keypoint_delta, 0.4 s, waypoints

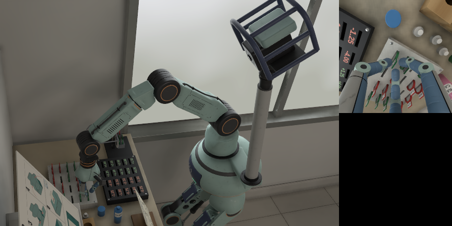R -169 1314 1176, 0 100 -1, -95 -1 -30, 17, tips 0 -16 146, 14 8 147, -14 8 147. Base. Camera 1383, 8 60 80, 99 -12 0

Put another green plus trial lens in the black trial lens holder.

R500506500486500496515500505t500507500i492495500m507496500 B500500500
